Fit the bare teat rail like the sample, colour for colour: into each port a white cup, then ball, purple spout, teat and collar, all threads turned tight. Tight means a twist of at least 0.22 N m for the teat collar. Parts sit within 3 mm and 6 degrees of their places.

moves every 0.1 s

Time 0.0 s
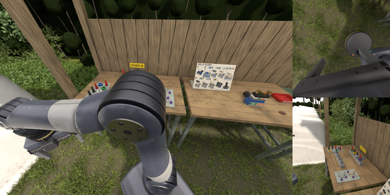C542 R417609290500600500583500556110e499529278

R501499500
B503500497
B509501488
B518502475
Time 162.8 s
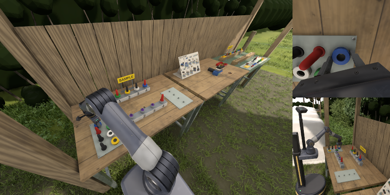C542 R402678364500600500423500564056e457570323

hold
R501496500
R501492500
R502486500
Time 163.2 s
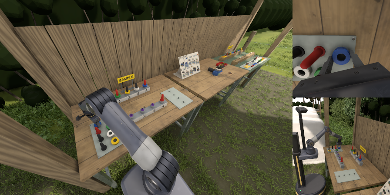C542 R402676364500600500423500564055e458569322

R503481500
R508477502
R515475505500499500500
R525475510500498500500
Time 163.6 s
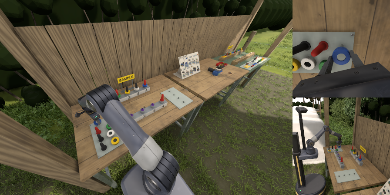C542 R405667365500600500422500563055e462564321

R534475514500498500500
R541477516500497500500
R544479517500497500500
R546482518500497500500
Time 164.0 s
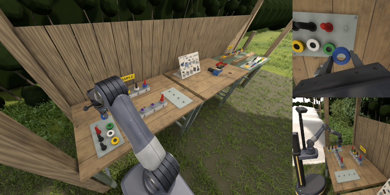C542 R421658372499600500420500560055e473554321

R547483519500496499500
R547485519500496499500
R548486519500496500500
R549487519500497500500
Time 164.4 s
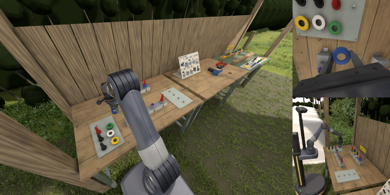C542 R442651381500600499416500555054e485548323

R548488519500497500500
R547489519500496500500
R548489519500496499500
R548490519501496499500
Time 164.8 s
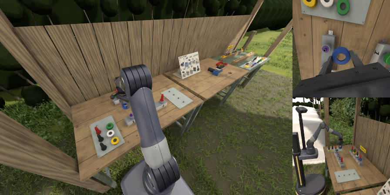C542 R463646389500600499414500550054e495545324

R548491520501497500500
R548491519500497500500
R549491520500496500500
R549492520500496499500
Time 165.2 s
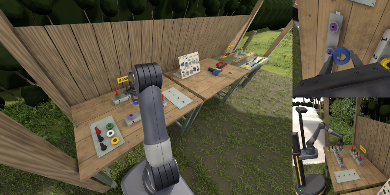C542 R484643398499600500411500545054e505544326

R549492520500496499500
R548493519500497500500
R548493519500497500500
R549494519500496500500
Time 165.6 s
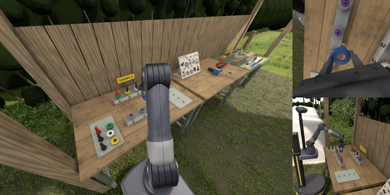C542 R505640407500600499409500540054e513546330

R548494519501496500500
R546495519501497499500
R545495518500497499500
R540498516500497500500
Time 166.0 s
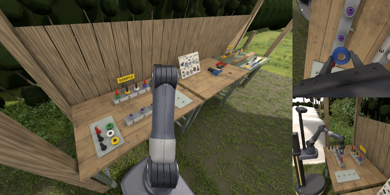C542 R526637415500600499406500535054e522550336

R535499514500497500500
R527499510
R520500507501499500500
R513501505501499500500
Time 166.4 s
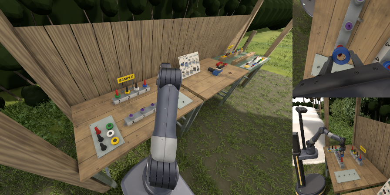C542 R538638420500600500405500532054e527555340

R508501503
R503501501
hold
hold
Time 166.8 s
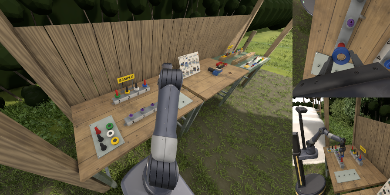C542 R540638422500600500405500532054e529556341

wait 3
R499499498
hold
R499499499
hold
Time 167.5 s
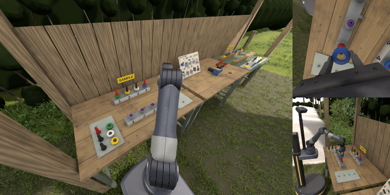C542 R540638421500600500405500532054e528556341

hold
R500503499
R500506498
R500512498
R500517499
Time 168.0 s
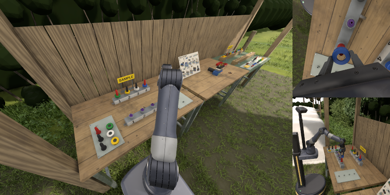C542 R540641421500600500405500532054e528557341

R500523499
R500525499
R500524499
R500522499
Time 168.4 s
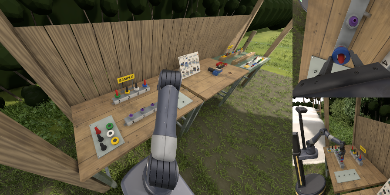C542 R540652421500600500405500532054e529560344

R500518500
R500515499
R500510499
R500506499
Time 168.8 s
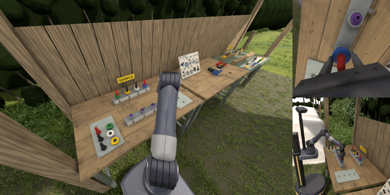C542 R540659421500600500405500532054e529562346

R500503499
hold
hold
R501501500500506500500
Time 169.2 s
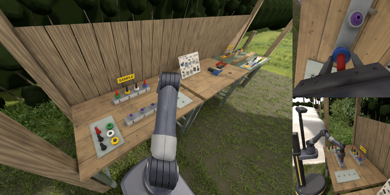C542 R540660421499600499406500533054e529563347

R501501500500515499500
R501501500501530499500
R500501500500544499500
R500501500500550499500
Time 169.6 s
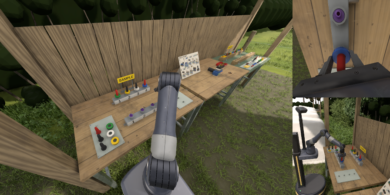C542 R532657422499600500433500574054e522560347

R501501500500551499500
R501501499500552499500
R501501499500551499500
R501501499500551499500
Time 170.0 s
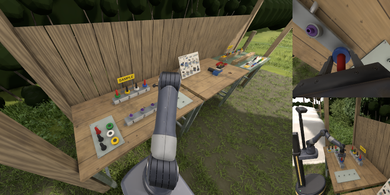C542 R540660421499600500505500600054e529562346

R501501499500551499500
R501501499500552500500
R501501499499552500500
R501501499499551499500
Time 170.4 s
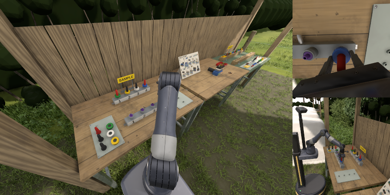C542 R540660421500600501573500568054e529562346

R501501499499552500500
R500501499500551500500
R501501499500551500500
R501501499500551500500
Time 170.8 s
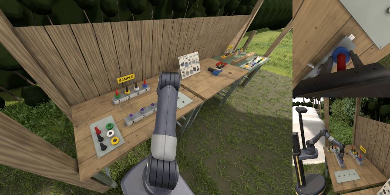C542 R540660421500600501600500498054e529562346

R501501499500552500500
R501501499500552500500
R501501499500552500500
R500501499500552500500
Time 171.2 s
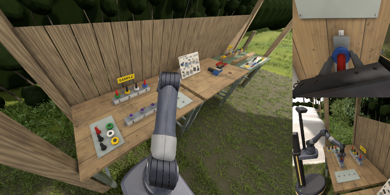C542 R540660421500600500570500428054e529562347

R500501499500551500500
R500501499500551500500
R501501499500551500500
R501501499500552500500
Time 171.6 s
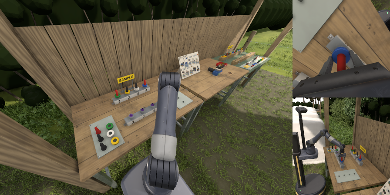C542 R540660421500600500500500400054e529563347

R501501499500552500500
R500501499500551500500
R500501499500551500500
R500501499500552500500
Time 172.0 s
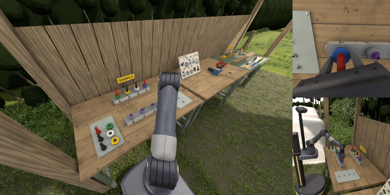C542 R540660421500600500431500428054e529563347

R500501499500551500500
R501501500500552500500
R501501500500548500500
R501501500500531500500
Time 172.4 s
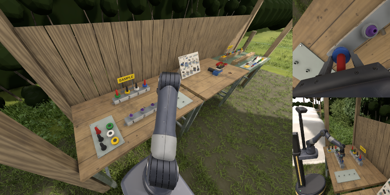C542 R532658422500600500401500490054e522561347

hold
hold
hold
R500501500500492500510
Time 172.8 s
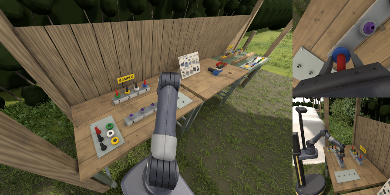C542 R532658422500600500400500492055e522561348

R500501500500482500509
R500500499500468500500
R500498499500455500500
R500498499500450500500
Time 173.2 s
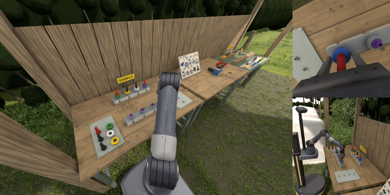C542 R540661421500600500419500442063e529563347

R500499499500449500500
R500500499500449500500
R500499499500449500500
R500499499500449500500
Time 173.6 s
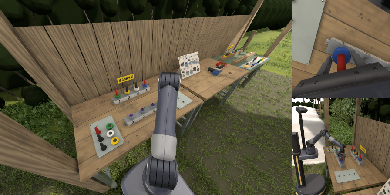C542 R540661421501600500483500401063e529563347

R500499499500449501500
R500499499500449501500
R500499499500449500500
R500499499500449500500
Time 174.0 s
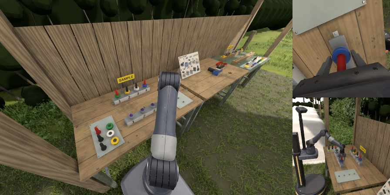C542 R540661421500600500557500418063e529563347

R500500499500449500500
R500500499500448500500
R500499499500449500500
R500499499500449500500
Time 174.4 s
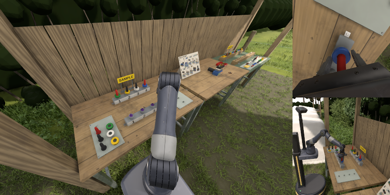C542 R540661421500600500598500482063e529563347

R500499499500449500500
R500499499500449500500
R500499499500449500500
R500500499500449500500
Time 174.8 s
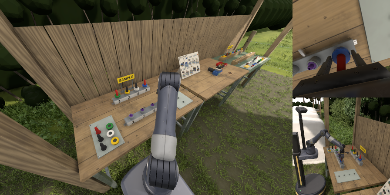C542 R540661421500600500583500556063e529563347

R500500499500449500500
R500499499500449500500
R500499499500449500500
R500499499500449500500
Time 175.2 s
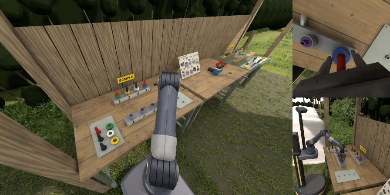C542 R540661421500600500519500598063e529563347

R500499499500453500500
R500499499500471500500
R500499499500489500500
hold
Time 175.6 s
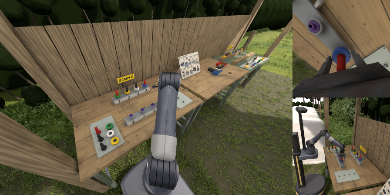C542 R540661421500600500483500599063e529563347

hold
R500500499500507500483
R500500499500516500500
R500499499500531500500
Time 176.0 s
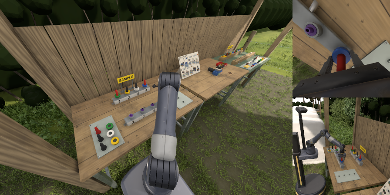C542 R540661421500600500500500600055e529563347

R500499499500545500500
R500499499500551500500
R500499499500551500500
R500499499500551500500
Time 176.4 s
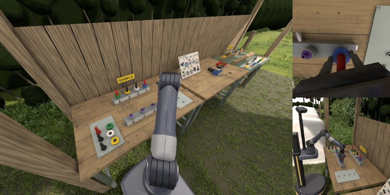C542 R540661421500600500569500572055e529563347

R500499499500551500500
R500499500500552500500
R500499500500552500500
R500499500500552499500
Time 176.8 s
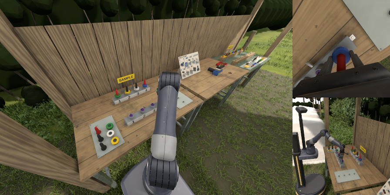C542 R540661421500600500600500502055e529563347

R500499500500552499500
R500499500500551499500
R500499500500551499500
R500499500500552499500
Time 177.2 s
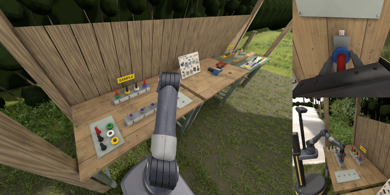C542 R540661421500600500572500431055e529563347

R500499499500552499500
R501499499500552499500
R501499499499552500500
R500499499499551500500
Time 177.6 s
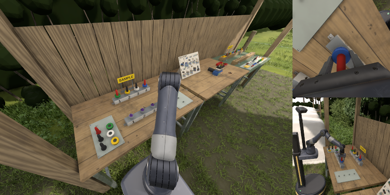C542 R540661421500600500502500400055e529563347

R500499499499552499500
R500499499500551499500
R500499499500551500500
R500499499500551500500
